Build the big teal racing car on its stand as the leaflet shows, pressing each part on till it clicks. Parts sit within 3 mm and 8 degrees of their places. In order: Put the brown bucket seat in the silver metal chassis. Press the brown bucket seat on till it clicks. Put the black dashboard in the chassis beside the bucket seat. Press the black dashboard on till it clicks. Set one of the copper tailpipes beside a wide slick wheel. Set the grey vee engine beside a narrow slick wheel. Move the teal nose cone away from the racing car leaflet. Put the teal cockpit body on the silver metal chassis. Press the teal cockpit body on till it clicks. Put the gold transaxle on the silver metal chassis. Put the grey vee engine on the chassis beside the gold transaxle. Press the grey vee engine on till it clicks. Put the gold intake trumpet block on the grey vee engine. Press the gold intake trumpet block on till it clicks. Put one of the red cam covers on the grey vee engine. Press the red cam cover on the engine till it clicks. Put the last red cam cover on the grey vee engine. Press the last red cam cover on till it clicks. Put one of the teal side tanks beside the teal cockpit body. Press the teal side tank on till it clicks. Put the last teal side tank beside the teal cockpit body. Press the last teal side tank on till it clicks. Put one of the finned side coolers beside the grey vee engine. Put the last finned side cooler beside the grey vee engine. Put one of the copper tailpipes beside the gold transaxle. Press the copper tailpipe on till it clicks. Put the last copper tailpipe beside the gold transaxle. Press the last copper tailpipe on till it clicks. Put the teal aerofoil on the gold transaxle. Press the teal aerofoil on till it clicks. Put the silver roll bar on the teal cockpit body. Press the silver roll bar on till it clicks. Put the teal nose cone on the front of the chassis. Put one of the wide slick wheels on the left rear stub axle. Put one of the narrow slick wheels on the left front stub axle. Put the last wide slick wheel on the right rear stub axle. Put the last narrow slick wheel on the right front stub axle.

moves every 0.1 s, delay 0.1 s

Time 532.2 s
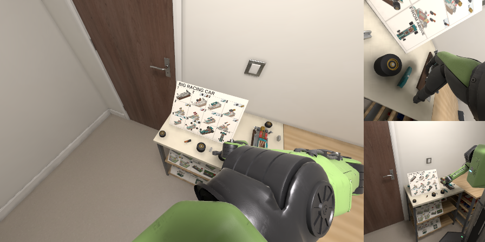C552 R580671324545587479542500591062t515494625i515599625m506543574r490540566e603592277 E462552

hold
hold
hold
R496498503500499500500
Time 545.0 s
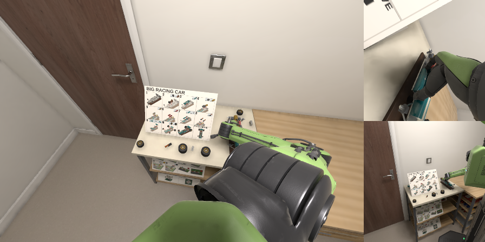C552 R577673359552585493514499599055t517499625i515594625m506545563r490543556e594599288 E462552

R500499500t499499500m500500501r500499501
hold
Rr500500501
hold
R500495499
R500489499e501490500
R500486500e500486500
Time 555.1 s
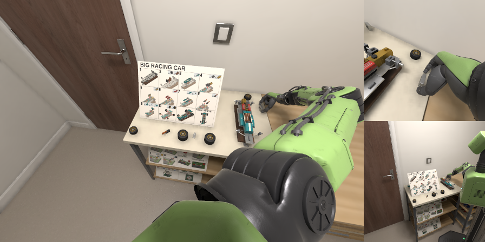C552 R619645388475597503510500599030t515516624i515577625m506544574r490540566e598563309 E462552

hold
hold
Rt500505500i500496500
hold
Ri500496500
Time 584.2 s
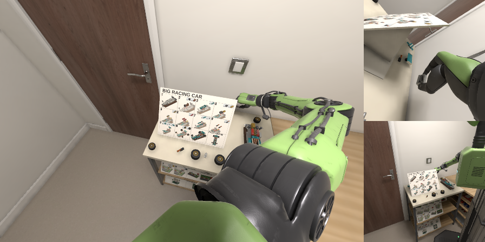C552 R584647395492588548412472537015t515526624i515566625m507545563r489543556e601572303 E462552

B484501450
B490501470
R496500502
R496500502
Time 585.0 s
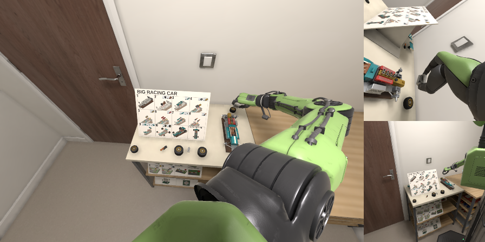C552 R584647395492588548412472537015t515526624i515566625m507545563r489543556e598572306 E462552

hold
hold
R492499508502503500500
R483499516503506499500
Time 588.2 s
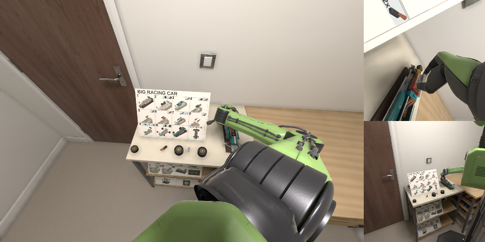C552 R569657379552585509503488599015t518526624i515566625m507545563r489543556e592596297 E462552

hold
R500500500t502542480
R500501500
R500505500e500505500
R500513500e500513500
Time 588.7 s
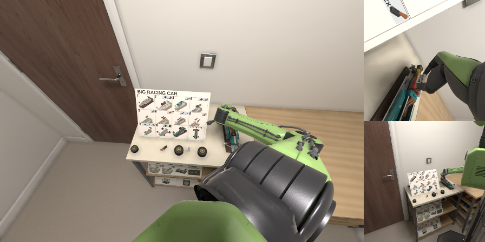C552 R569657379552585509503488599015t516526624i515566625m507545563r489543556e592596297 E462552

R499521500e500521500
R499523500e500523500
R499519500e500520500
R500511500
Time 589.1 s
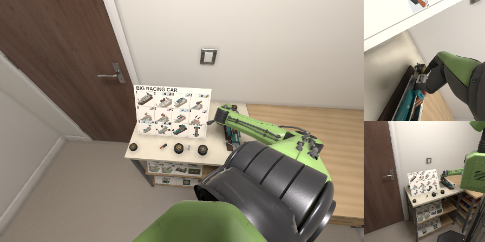C552 R569657379552585509503488599014t516526624i515566625m507545563r489543556e592597297 E462552

hold
hold
Rt502542480i508458478
hold
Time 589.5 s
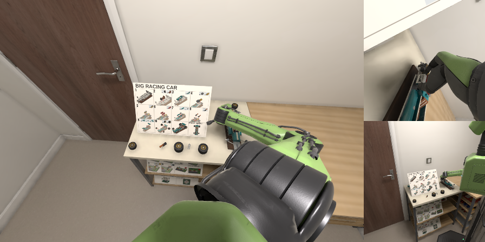C552 R569657379552585509503488599014t516526624i515566625m507545563r489543556e592596298 E462552

hold
hold
R499501499
R499501499500500500500t509541481
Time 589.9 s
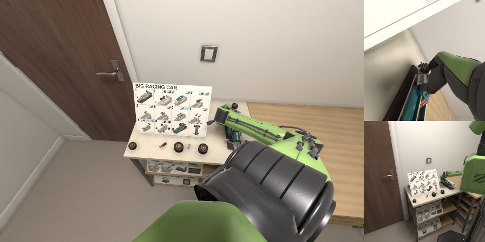C552 R569657379552585509503488599014t510527623i516566626m507545563r489543556e592596297 E462552

hold
hold
hold
Rt511541481i507458478
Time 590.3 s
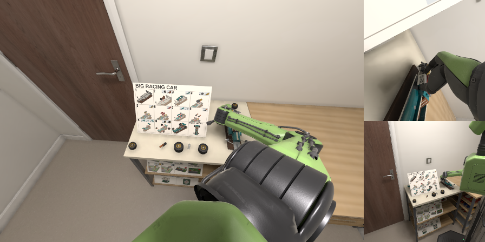C552 R569657379552585509503488599014t510527624i516566626m507545563r489543556e592596297 E462552

R500499500501502501500
R500499500502504502500
R499499501502505502500
R499500501501505502500
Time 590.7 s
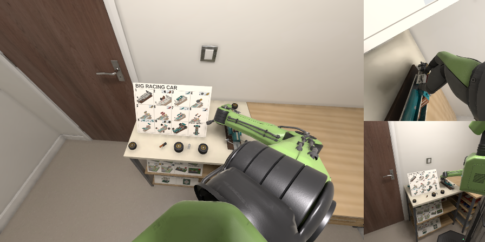C552 R569657379551586508507487599014t516526624i515566625m507545563r489543556e591597297 E462552

R500500500501504501500
hold
hold
hold
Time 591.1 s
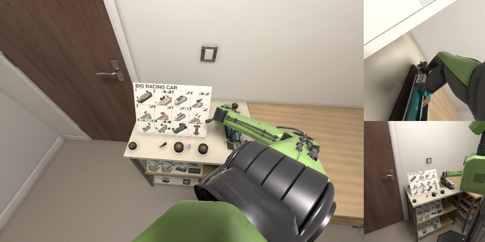C552 R569657379550587507511486598015t517526624i515566625m507545563r489543556e590597298 E462552

R500500500501497500500
R501500499501494499500
R501500498500495499500
R500500499t503542480
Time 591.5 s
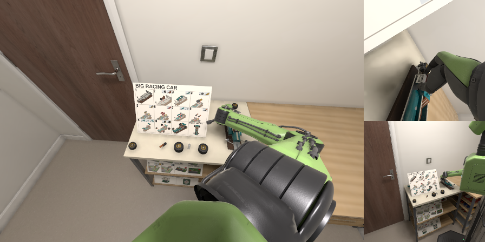C552 R569657378550586510505486599015t517526624i515566625m507545563r489543556e592595297 E462552

hold
hold
hold
R500502499e501501500
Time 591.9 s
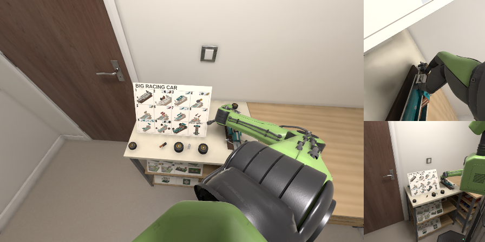C552 R569657378550586510505486599014t516526624i515566625m507545563r489543556e592595297 E462552

R500504499e501503500
R500504500e502504500
hold
hold
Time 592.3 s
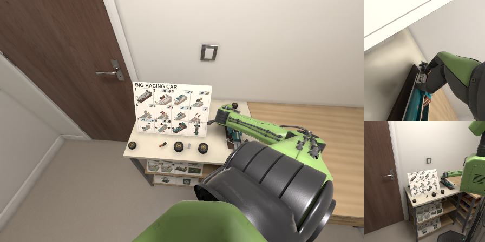C552 R569657378550586510505485599014t516526624i515566625m507545563r489543556e593595297 E462552

hold
hold
Rt503540482i508460480
Rt501520494i504479493
Rt500499500i500501500
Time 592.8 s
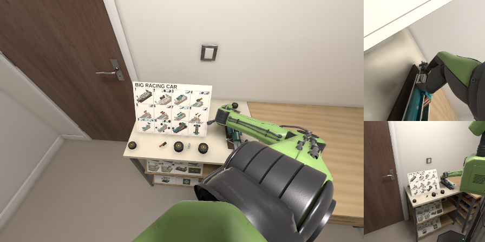C552 R569657378550586510505485599015t516526624i515566626m507545563r489543556e593595297 E462552

Rt500499500i499502500
Rt500498500i499503500
Rt500497500i500503500
Rt500494500i501505500m500499503r500499503
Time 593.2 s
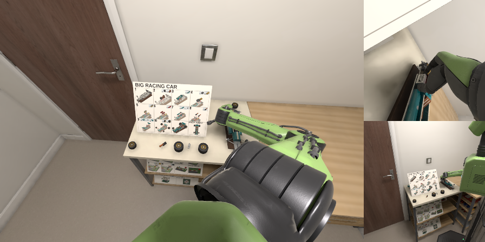C552 R569657378550586510505485599019t516524624i515570626m507545563r489543556e593595297 E462552

Rm500499507r500499505
Rt499495500i500502499m500498507r501499505
Rm499500506r501499506
Rt499495501i500499500m499500505
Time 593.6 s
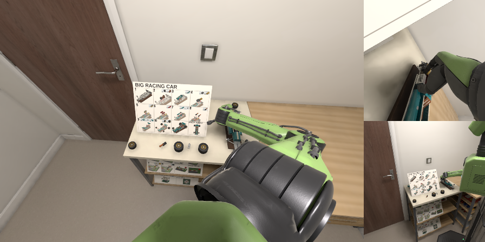C552 R569657379550586510505485599021t516522624i515573625m507543570r490542561e592595297 E462552

Rr500499504
Rt499494501
R500500499r500499502
Rt499494501
Rt499493501
R500497499
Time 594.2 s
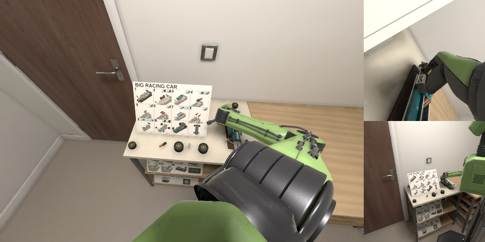C552 R569657379550586510505485599021t515522624i515573626m506543574r490540566e592595297 E462552

R500492499e502491500
R500487499e501485500
R500488499t499496500e501486500
R500494499t500503500
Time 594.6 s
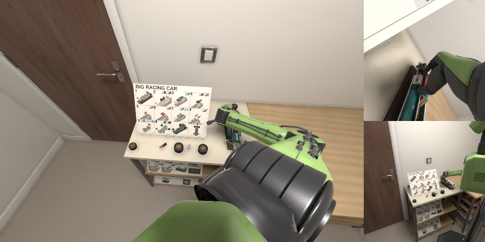C552 R569657378550586510505485599027t514516625i515573626m506543574r490540566e592595297 E462552

hold
R500500501t501505500
hold
hold
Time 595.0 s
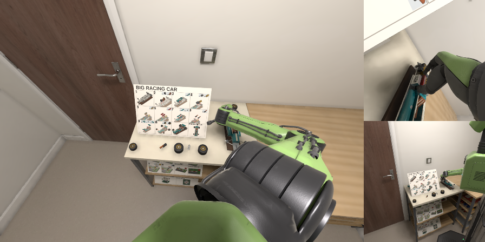C552 R569657378550586510505485599023t515520625i515573626m506543574r490540566e592595297 E462552

Rt500507500i500495500
Rt500514499i500488500
Rt500514499i500487500
Rt500506500i500492500
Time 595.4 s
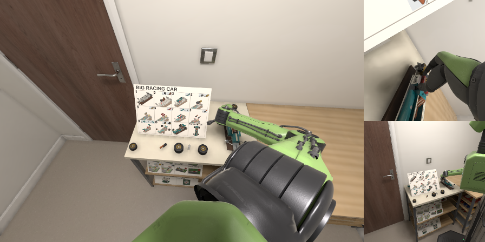C552 R569657378550586510505485599007t515532624i515564626m506543574r490540566e592595297 E462552

Rt501512496i502488496m500500499r500500499
Rt503526490i505476489m500500497r500500497
Rt505539480i507465480
Rt507537480i506473483m500500497r500500497
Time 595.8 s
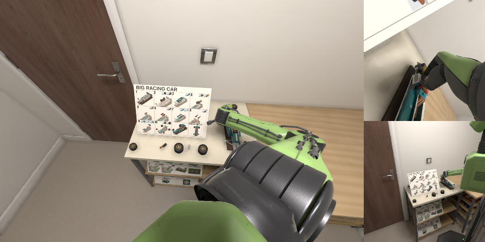C552 R569657379550586510505485599000t513542622i517549621m506543571r490540564e593595298 E462552

Rt505526486i504481489m500500497r500500497
Rt503493503i498510505m500500504r500500503
Rt504500501i499506503m500500504r500500503
Rt505511496i501494497m500500501r500501501
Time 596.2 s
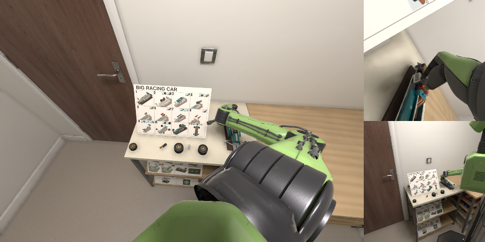C552 R569657379550586510505485599000t513540623i517554624m506543573r490540565e592595297 E462552

Rt502496501i499504501m500500501r500500501
Rm500500501
Ri499504502r500500502
hold
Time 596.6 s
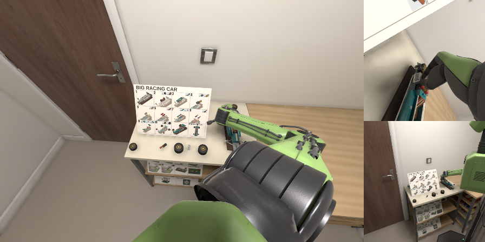C552 R569657378550586510505485599000t514538624i516557625m506543574r490540566e592595297 E462552

Rt502498501
hold
Rt502498501
hold
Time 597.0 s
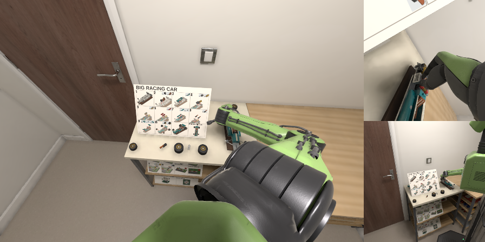C552 R569657379550586510505485599000t514537624i516557625m506543574r490540566e592595298 E462552

R500501500
hold
R500503500
R500504500e501502500
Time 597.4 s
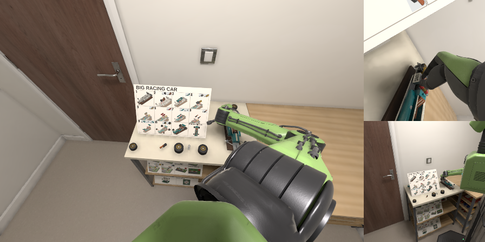C552 R569657379550586510505485599000t515537624i516557625m506543574r490540566e592595298 E462552

R501505500t502498501e503504500
R501507500500500500500e502504500
R501508500t503496501e501505499
R501509500e501505499
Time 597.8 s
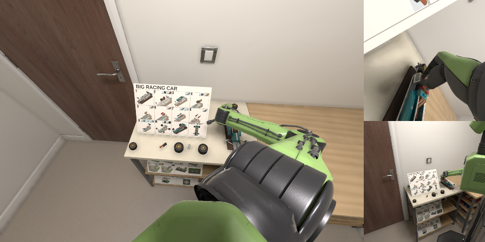C552 R569656379550586511505485599000t512540623i515560626m506543574r490540566e593594298 E462552

R502510500t505493502i500497500e501505498
R502512500t507492502i501496499e501506498
R501501502500500500500t508491503i501495499e500499500
R501501502t508490503i501494498
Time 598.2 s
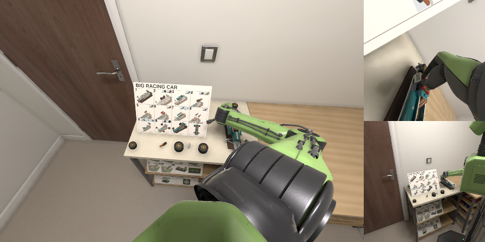C551 R569654380550586512505484599000t513539623i516559626m506543574r490540566e593594299 E462552

R502503502t508491503
Ri500499500
hold
Rt506497501i500499500
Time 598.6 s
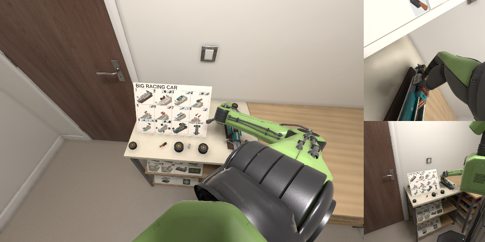C552 R568654380551586512505484599000t515534625i516556626m506543574r490540566e593594299 E462552

Rt505497501i500500499
hold
R504506500t505498501i500501500
hold
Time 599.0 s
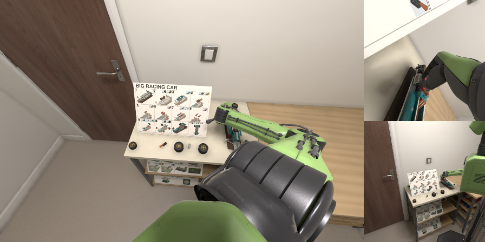C552 R568654380550586512505484599000t515535625i516557625m506543574r490540566e593594299 E462552

R504507501t505498501
R504509501
R504510501i500499500e501504499
R505511501t506497500
